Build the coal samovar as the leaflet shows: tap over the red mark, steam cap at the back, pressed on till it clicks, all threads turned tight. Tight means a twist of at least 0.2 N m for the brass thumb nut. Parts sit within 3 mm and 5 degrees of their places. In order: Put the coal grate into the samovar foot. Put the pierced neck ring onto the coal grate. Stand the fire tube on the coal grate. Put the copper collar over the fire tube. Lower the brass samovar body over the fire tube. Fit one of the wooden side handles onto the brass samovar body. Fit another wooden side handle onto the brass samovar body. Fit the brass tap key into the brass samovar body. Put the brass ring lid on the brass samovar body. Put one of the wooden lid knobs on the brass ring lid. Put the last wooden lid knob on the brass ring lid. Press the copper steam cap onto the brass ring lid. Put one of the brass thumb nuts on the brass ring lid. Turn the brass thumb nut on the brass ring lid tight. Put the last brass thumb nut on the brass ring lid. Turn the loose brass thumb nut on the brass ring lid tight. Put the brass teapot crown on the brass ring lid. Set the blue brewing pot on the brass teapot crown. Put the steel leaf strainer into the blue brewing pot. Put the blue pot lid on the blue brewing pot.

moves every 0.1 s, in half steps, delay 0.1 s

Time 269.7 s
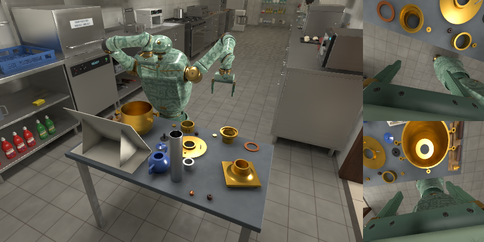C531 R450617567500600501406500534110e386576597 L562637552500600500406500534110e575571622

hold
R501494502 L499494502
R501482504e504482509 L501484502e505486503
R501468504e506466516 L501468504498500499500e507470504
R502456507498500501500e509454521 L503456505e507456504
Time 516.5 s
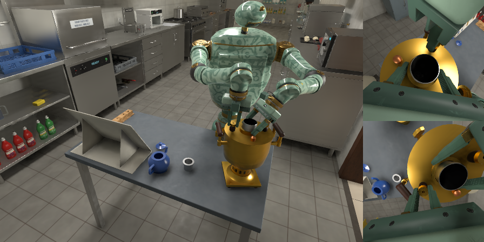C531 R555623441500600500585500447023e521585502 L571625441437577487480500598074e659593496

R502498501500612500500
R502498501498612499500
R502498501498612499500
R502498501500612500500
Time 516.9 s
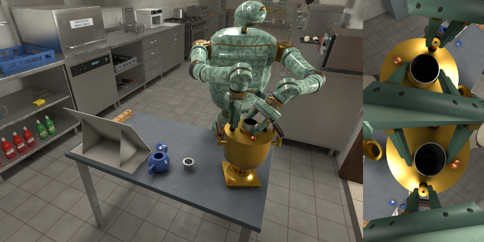C531 R555623441500600500518500402023e519582502 L571625441437577487479500598074e659593496

R502498501500612500500
R502498501500612500500
R500498500500612500500
R500498500498612499500
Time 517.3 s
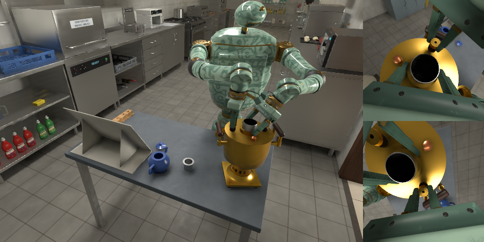C531 R555623441500600501439501421023e518579502 L571625441437577486479500598074e659593496

R500498500498612499500
R501498498500612500500
R501498498500612500500
R500498500498612499500
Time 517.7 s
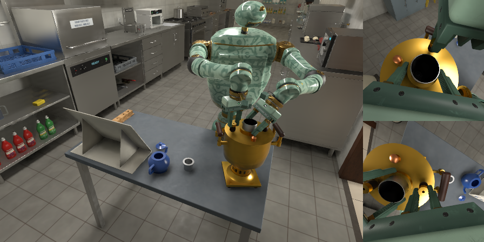C531 R555623441501600501400501492023e518576502 L571625441437577486478500598074e659593496

R498498499498614501500
R499498498498612501500
R499498498498612499500e498472501
R498498499498612499500
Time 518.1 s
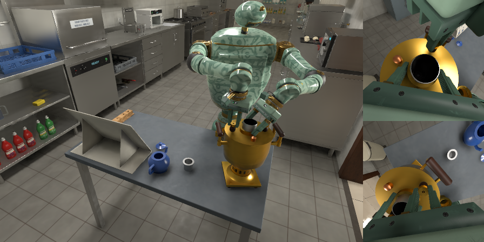C531 R555623441501600501421500561023e517573503 L571625441437577486478500598074e659593496

R498498499500612500500
R498498499499604502500
R498498499498566501500
R498498499498524501500
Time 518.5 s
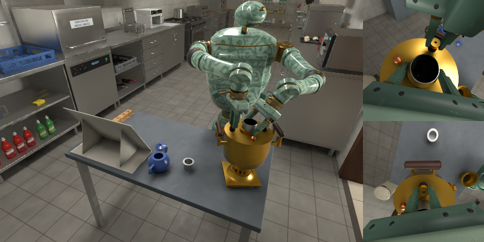C531 R555623441501600500489500599023e517568503 L571625441437577486479500598074e659593496

hold
hold
R498496499500500500511
hold
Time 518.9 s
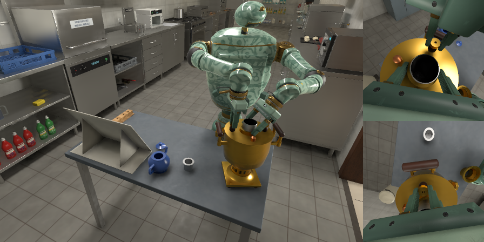C531 R555623441501600501491499600034e517568503 L571625441437577487479500598074e659593496

R500498500
hold
R501500502498492501500
R501498502498452501500
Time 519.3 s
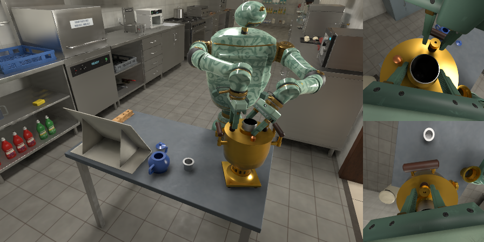C531 R555623441500600500489500599034e517568503 L571625441437577487480500598074e659593496

R499498502500410500500
R499498502502390501500
R499500502500386500500
R499500502500386500500
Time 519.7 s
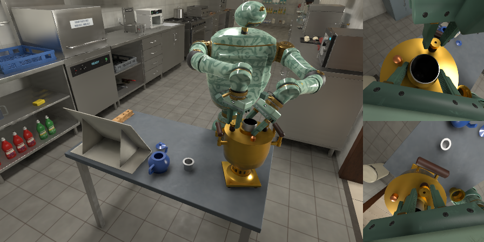C531 R555623441501600500432500573034e517571503 L571625441437577487480500598074e659593496

R499500502500388500500
R501498502500388500500
R499500502499388502500
R499498502499386502500
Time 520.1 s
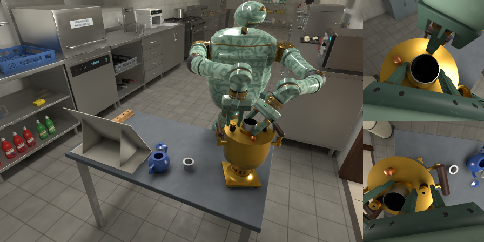C531 R555623441501600500401501488034e517576502 L571625441437577487480500598074e659593496

R501500502500386500500
R501500502500386500500
R499500502499388502500
R499498502499388502500
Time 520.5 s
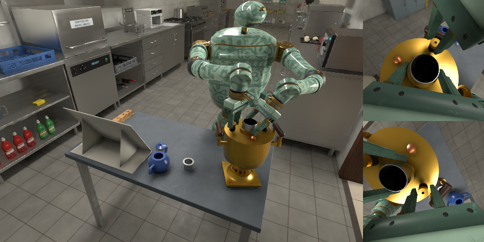C531 R555623441500600500444500417034e518580502 L571625441437577487480500598074e659593496

R501498502500386500500
R501498502500386500500
R499500502499388502500
R500500500499388502500
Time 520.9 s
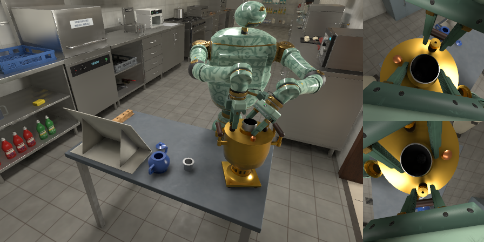C531 R555623441500600500524500403034e519583502 L571625441437577487480500598074e659593496

R500500500500386500500
R501498502500386500500
R499498502500386500500
R499498502500386500500
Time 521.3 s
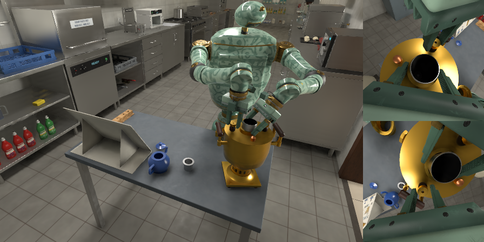C531 R555623441500600500589500454034e521586502 L571625441437577487480500598074e659593496

R499500502500388500500
R501500502500388500500
R502498501500386500500
R501498502500386500500
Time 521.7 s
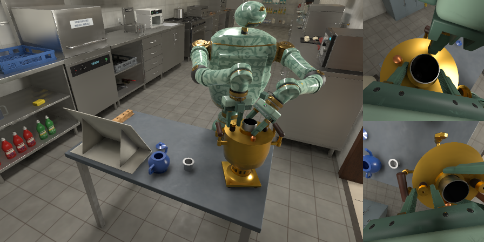C531 R555623441500600500593500536034e523589502 L571625441437577487480500598074e659593496

R499500502500394500500
R499500502500434500500
hold
R499498502
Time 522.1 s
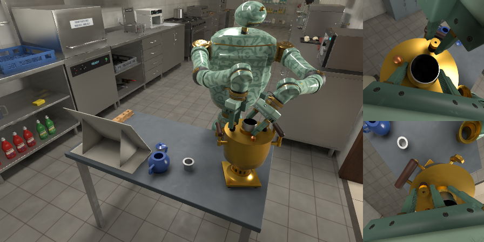C531 R555623441500600500564500577034e525591503 L571625441437577487480500598074e659593496

R499498502498500499500
hold
hold
R500498500500500500466
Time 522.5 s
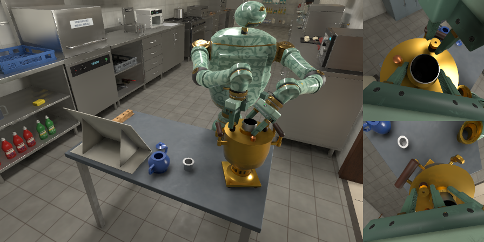C531 R555623441501600499564500577034e524591503 L571625441437577487480500598074e659593496

hold
hold
R499498502
R499498502499510502500
R499498502499550502500
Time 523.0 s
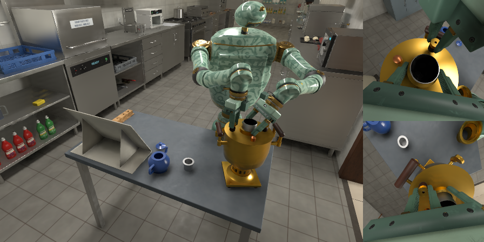C531 R555623441501600500564500577023e524591503 L571625441437577487479500598074e659593496

R500498500500592500500
R500498500500612500500
R500498500500616500500
R499498502500616500500
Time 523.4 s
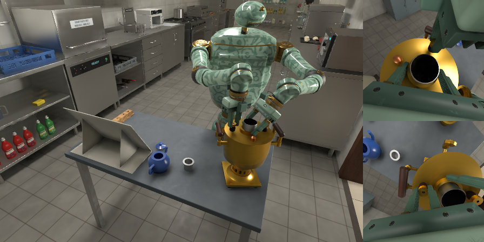C531 R555623441500600500598500520023e523588502 L571625441437577487479500598074e659593496

R499498502499616502500
R500498500499616502500
R500498500498618499500
R500498500498618499500
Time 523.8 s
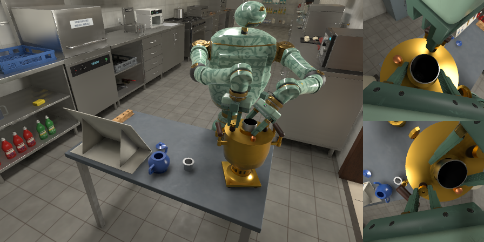C531 R555624441500600500579500438023e520585502 L571625441437577487479500598074e659593496

R500498500500616500500
R502498501500616500500
R502498501500618500500
R502498501500618500500
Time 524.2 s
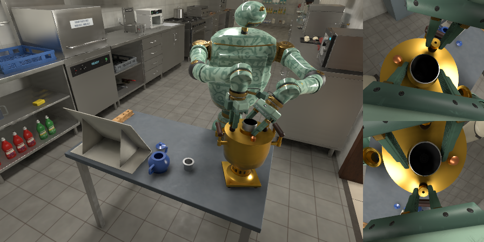C531 R555624441500600501504501400023e519582502 L571625441437577486479500598074e659593496

R502498501500616500500
R500498500500616500500
R500498500500616500500
R500496500500616500500
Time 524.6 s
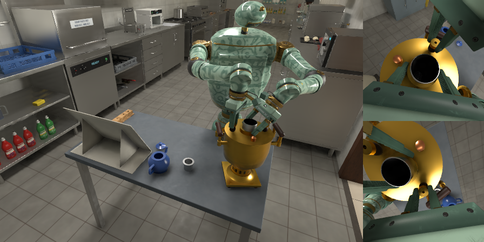C531 R555624441500600501426501433023e518579502 L571625441437577486478500598074e659593496

R501496498498616499500
R501496498498618499500
R500496500498618499500
R500496500500616500500
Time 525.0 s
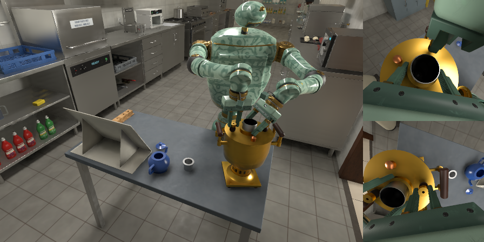C531 R555624441501600501401501513023e517575502 L571625441437577486478500598074e659593496

R498496499500616500500
R499496498498616501500e499474502
R498496499498618501500
R498496499498618499500
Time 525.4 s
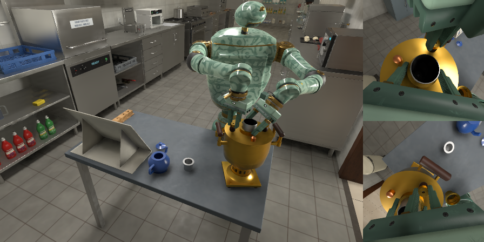C531 R555624441501600501446500584023e517570503 L571625441437576486478500598074e659593495

R498496499498608499500
R498496499498568501500
hold
R498496499500504500500
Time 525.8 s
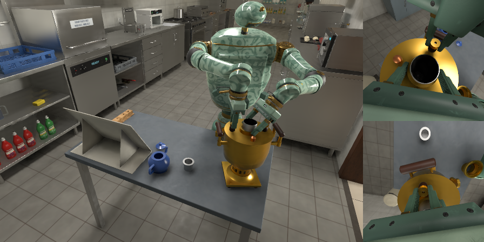C531 R555624441501600500506500600023e517568503 L571625441437576487479500598074e659593495

hold
hold
R498496499498498501511
hold
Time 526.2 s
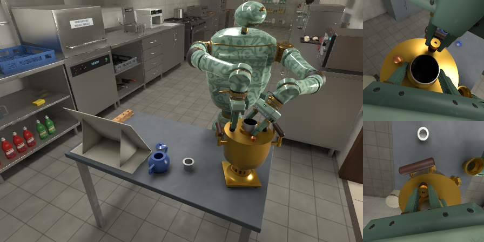C531 R555624441501600500507500600023e517568503 L571625441437576486479500598074e659593495

R500496500500500500500
hold
R501500502500492500500
R501500502500452500500
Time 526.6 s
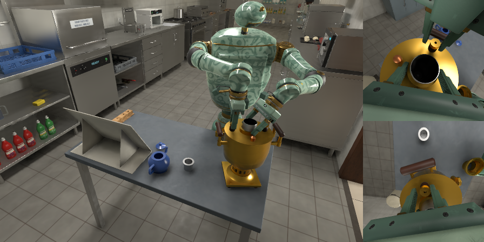C531 R555624441500600500506500600034e517568503 L571625441437577487480500598074e659593495

R501500502500410500500
R501498502500390500500
R499498502500386500500
R499500502500386500500
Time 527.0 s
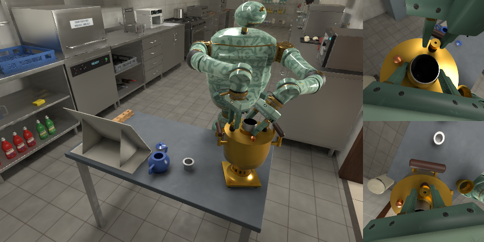C531 R555624441501600500444500583034e517572503 L571625441437577487480500598074e659593495

R499500502499388502500
R499498502499388502500
R501498502500386500500
R501500502500386500500e505510497
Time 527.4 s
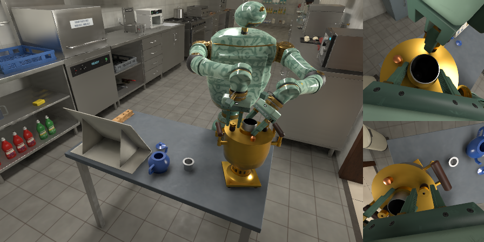C531 R555624441501600500401501513034e517576502 L571625441437577487480500598074e659593495

R499500502499388502500
R499498502499388502500
R501498502502386501500
R501500502502386501500
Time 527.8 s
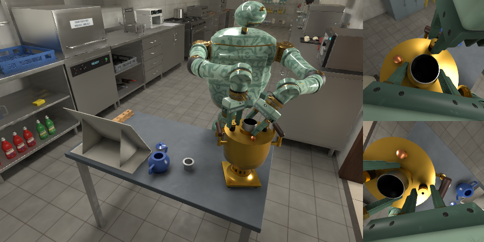C531 R555624441500600500424500435034e518579502 L571625441437577487480500598074e659593496

R499500502500388500500
R499500502500388500500
R500498500500386500500
R501500502500386500500
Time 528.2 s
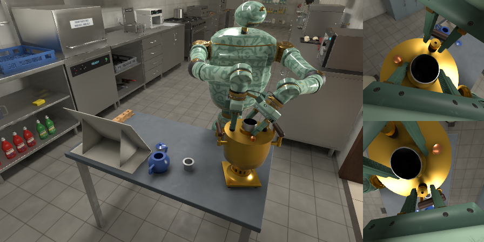C531 R555624441500600501499501400034e520582502 L571625441437577487480500598074e659593496

R501498502498386499500
R499498502498388499500
R499498502500388500500
R501500502499386502500
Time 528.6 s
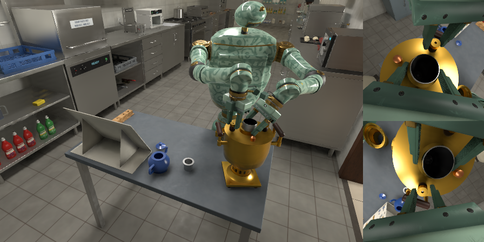C531 R555623441500600500574500433034e521586502 L571625441437577487480500598074e659593496

R502500501499386502500
R500498500500386500500
R499500502500388500500
R499500502500388500500
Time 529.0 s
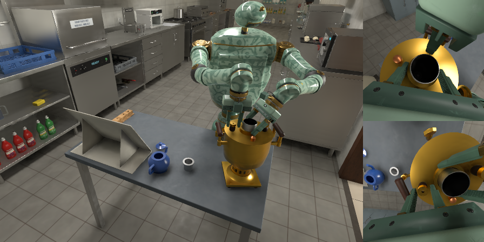C531 R555624441500600500599500511034e523589502 L571625441437577487480500598074e659593496

R501498502500394500500
R501498502500434500500
R501498502500476500500
hold
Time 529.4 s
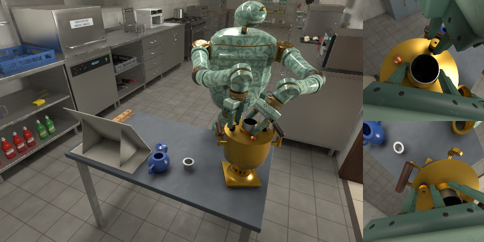C531 R555624441500600500575500566034e524590503 L571625441437577487480500598074e659593496

hold
R500498500500500500466
hold
hold
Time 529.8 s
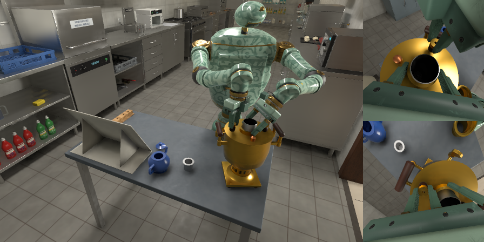C531 R555624441500600500575500566023e524590503 L571625441437577487479500598074e659593496

hold
R498498501498510499500
R498498501498550499500
R498498501500592500500
R499498502499614502500
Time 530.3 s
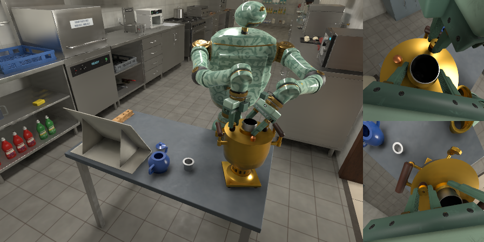C531 R555624441500600500589500546023e523589503 L571625441437577487479500598074e659593496

R499498502499618502500
R500498500500618500500
R500498500500616500500
R502498501500618500500
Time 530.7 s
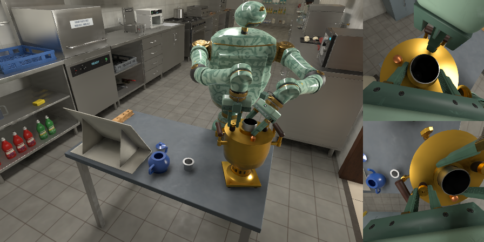C531 R555624441500600500592500461023e521586502 L571625441437577487479500598074e659593496

R502498501500618500500
R502498501500618500500
R502498501499616502500
R502498501499616502500
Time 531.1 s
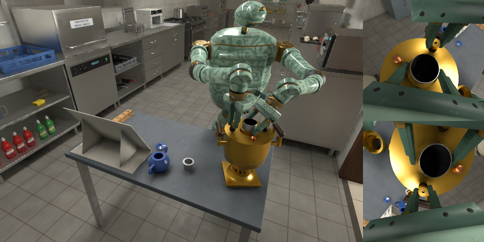C531 R555624441500600501529501404023e519583502 L571625441437577486479500598074e659593496

R502498501498618499500
R502498501498618499500
R502498501498618499500
R501498498498618499500
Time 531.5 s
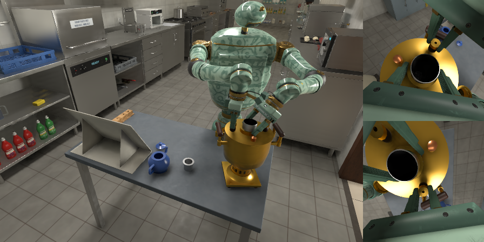C531 R555624441500600501446501416023e518579502 L571625441437577486478500598074e659593496

R501498498498618499500
R501498498498616499500
R501498498498616499500
R499496498498618499500
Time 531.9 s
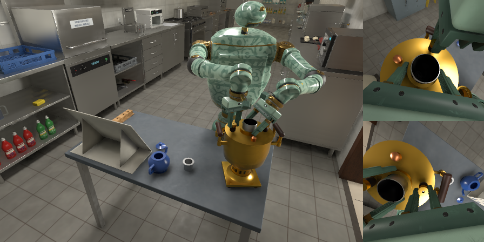C531 R555624441501600501401501488023e517576502 L571625440437577486478500598074e659593496

R499496498498618501500
R499496498498618501500
R499496498498610499500
R496496499498570499500
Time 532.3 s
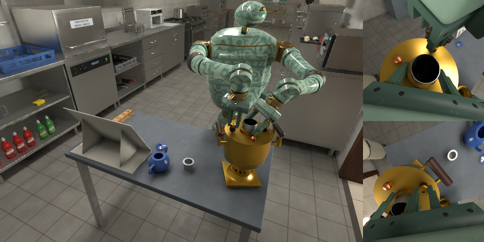C531 R555624441501600501426500568023e517572503 L571625440437577486478500598074e659593496

hold
hold
R499496498498504501500
hold
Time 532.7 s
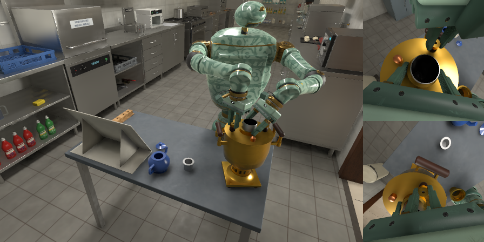C531 R555624441501600501441500581023e517572503 L571625441437577487479500598074e659593496

hold
R499496498500502500511
hold
hold
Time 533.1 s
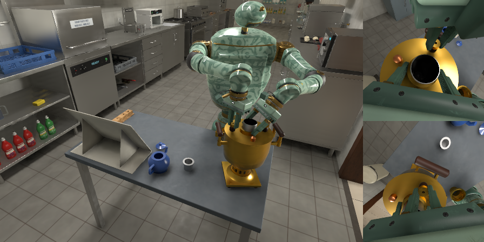C531 R555624441501600501442500581034e517572503 L571625441437577487479500598074e659593496

hold
hold
hold
hold
L500496500
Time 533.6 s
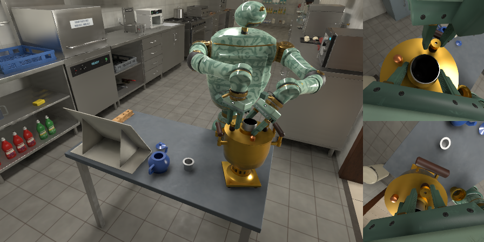C531 R555624441501600501442500582034e517572503 L571625441437577487480500598073e659593496

hold
L500496500
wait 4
L501494502
hold
